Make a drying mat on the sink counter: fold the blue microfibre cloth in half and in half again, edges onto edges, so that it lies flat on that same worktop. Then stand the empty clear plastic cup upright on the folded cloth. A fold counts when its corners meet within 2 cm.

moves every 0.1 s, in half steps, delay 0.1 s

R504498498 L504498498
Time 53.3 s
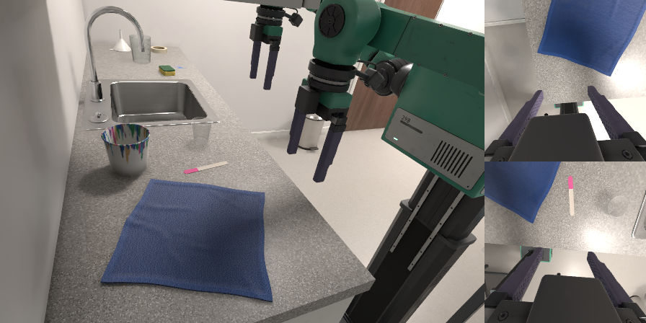C533 R516563445500600500462500593080e573517487 L533572361500600500463500593080e593521316

R504502498 L504504498
R504516498e499516499 L503516500e499520501
R503532500e499534499 L501534499e499536501
R503546500e499544499 L501546499e499546501
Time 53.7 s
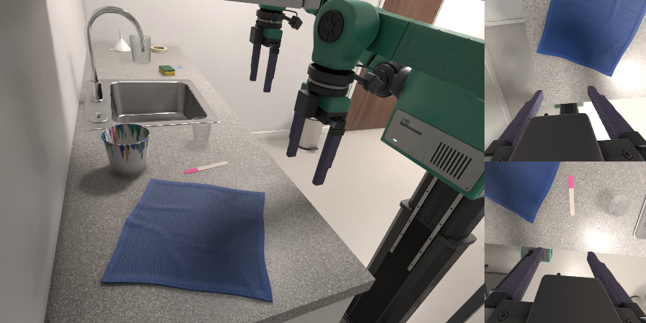C533 R516567445500600500462500593080e573521487 L533577361500600500463500593080e593525316

R501550499e497546500 L501550499e499548499
R501546499e497544500 L504546498e499546499
R504538498e499538499 L504540498e500540500
R506536500e500536497 L504536498e499538501
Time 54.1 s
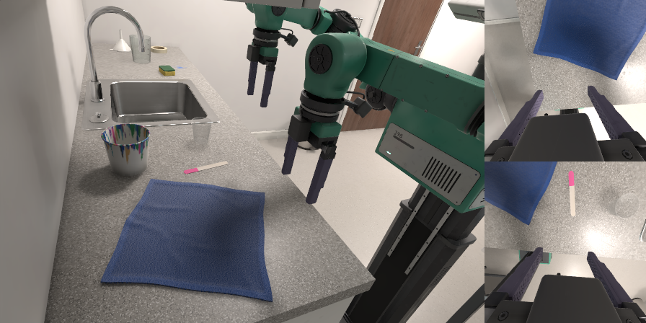C533 R516578445501600500462501593080e573530487 L533587361500600500463500593080e593534316

R504534498e500536497 L504534498e499540501
R503526500e498534496 L504526498e499536504
R503512500e500520494 L503512500e499522504
hold
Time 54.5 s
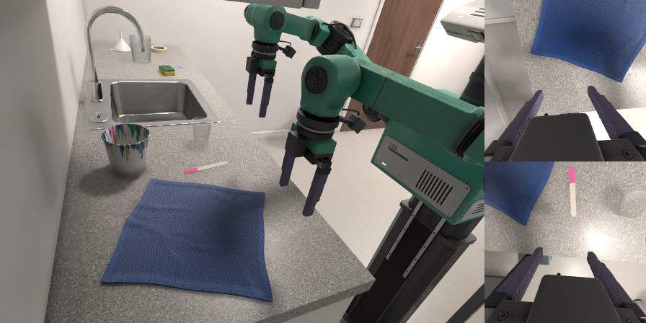C533 R516584445500600500462500593080e573537487 L533593361500600500463500593080e593541316

hold
hold
hold
hold
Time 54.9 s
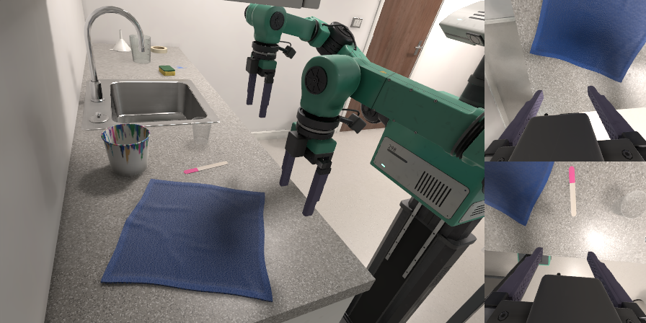C533 R516583445500600500462500593080e573537487 L533592361500600500463500593080e593541316

R501500496497502500500
R497500492490506502500
R491500486479510502500e505512510
R485500478466516504500e508518515
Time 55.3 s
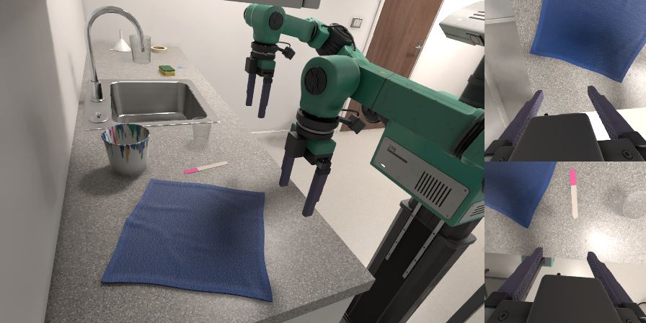C533 R515584443500600492466507594080e574538488 L533592361500600500463500593080e593541316

R478496471455524504500e511528521
R466490463445532503500e508540524
R455482458435538502500e508548524
R441470455425544501500e508554524
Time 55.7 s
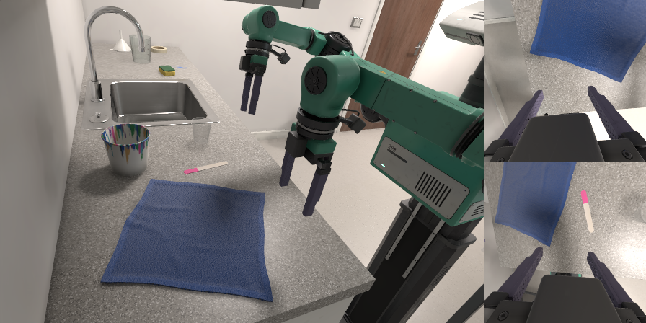C533 R507582436491589455486544589080e576546493 L533592361500600500463500593080e593541316

R428456457416548498500e501566520
R414446463409554492500e495576514
R400442472403556483500e486584506 L503500497
R385446482400558475500e479588496
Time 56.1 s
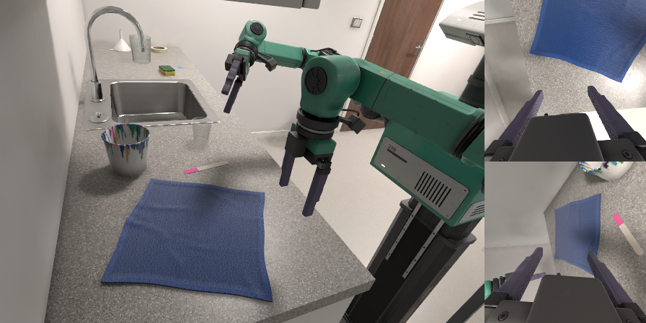C533 R489571429470547417518588543080e575561496 L533592361500600500463500593080e593541316

R374458488398558465500e467582483
R367478487401556454500e457576467
R365504477406552442500e449572452
R370536457414546433500e442560440
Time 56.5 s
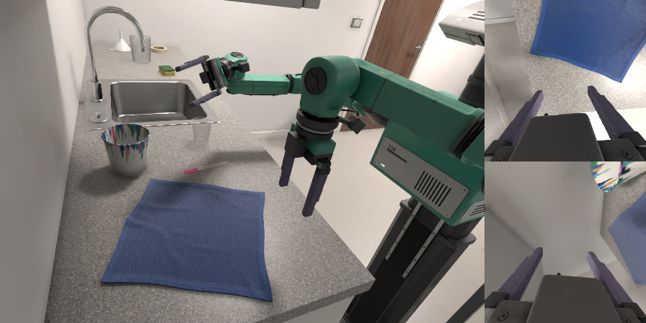C533 R461567426442500418550579464080e567577490 L533592361500600500463500593080e593541316

R382562430424540426500e438544428
R402582400437534421500e432528417
R428594372452528419500e436510410
R459598354468524420500
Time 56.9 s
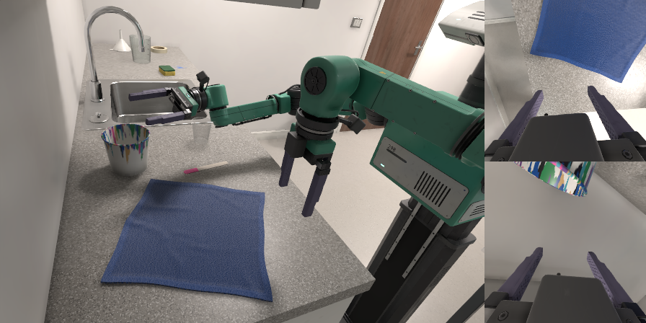C533 R438584407424504435564517425080e553583473 L533592361500600500463500593080e593541316

R487594350483522424500
R511586362496520431500
R529572384508522439500
R541558410517522447500e473448415
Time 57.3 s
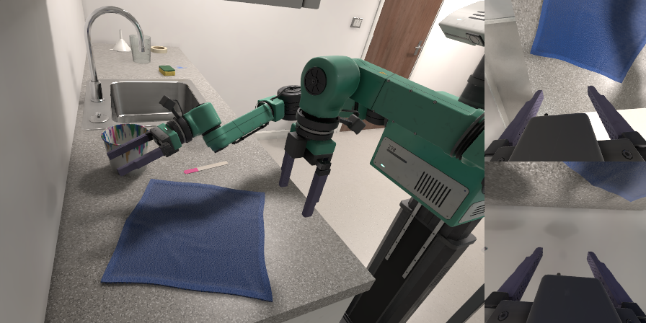C533 R438603378425539446551482416080e543576454 L533592360500600500463500593080e593541316

R546542436523524455500e480442419
R543524463526524464500e491440425
R538510486527524474500e498444432 Le497500500
R531498502526524481500e504450440
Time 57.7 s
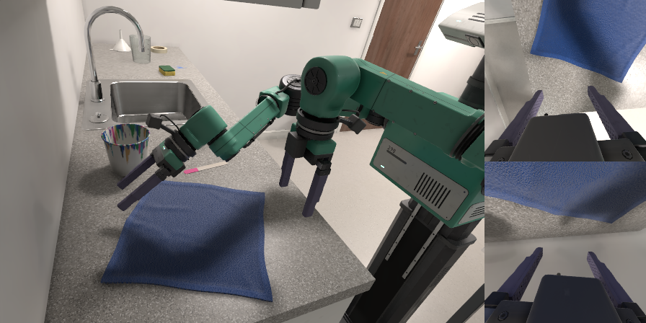C533 R446610369432566468531486406080e541564440 L533592360500600500463500593080e593541316

R527492512522524488500e506456450
R522486515518522492500e509466462
R517484516514516494500e506474467
R513488512510510495500
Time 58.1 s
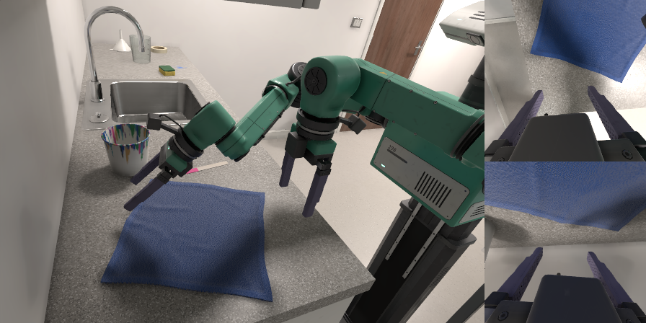C533 R450608371433573487516497401080e542556432 L533592360500600500463500593080e593541316

R507492507507506498500
hold
R503498503
hold
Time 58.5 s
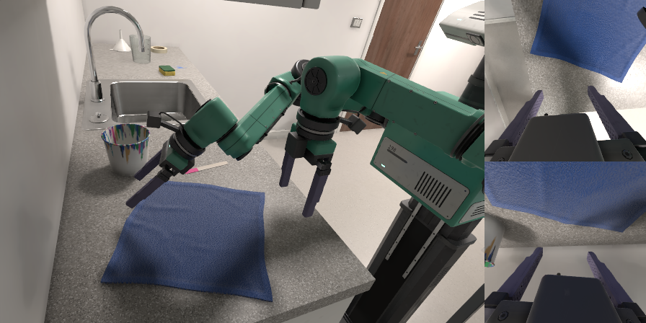C533 R450607372434574492513500401080e543555431 L533592360500600500463500593080e593541316

hold
hold
hold
R506496500
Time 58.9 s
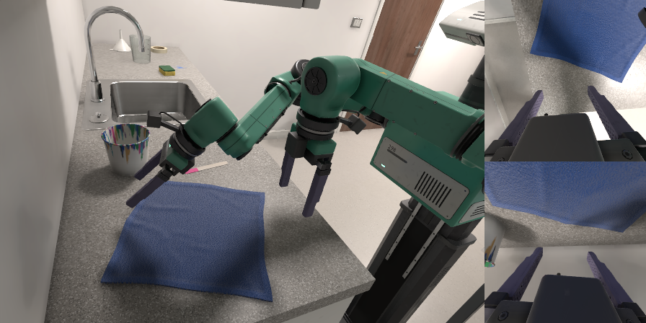C533 R450607372434574492513500401080e543555431 L533592360500600500463500593080e593541316

R507496501
hold
hold
hold
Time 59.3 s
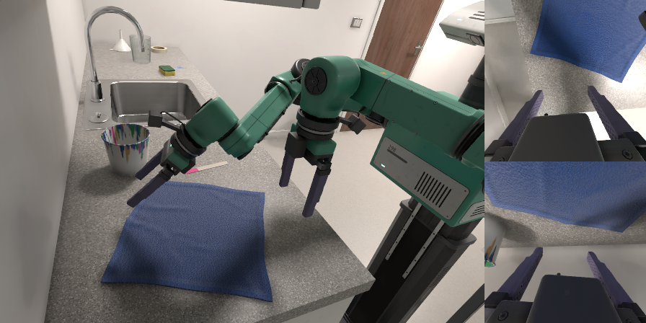C533 R451606373434574492513500401080e543555432 L533592360500600500463500593080e593541316

R503500500500500500485 L496504504500504506485
R503504500500500500471 L489512509499510513471
R504510501 L476526513496518521500
R504514501500500500461 L465538519494526530485
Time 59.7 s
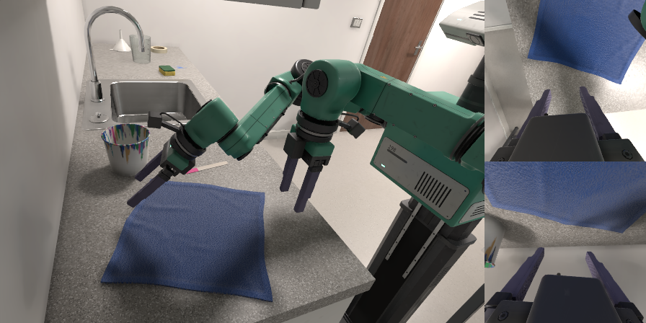C533 R451608372434574492513500401051e542555431 L530595362491600499470498595051e593542315

R504518501 L463552525493530534500
R503520500 L464562529493532537500
R503520500 L471562525494532538500e504524481
R503516500 L481556518494530536500
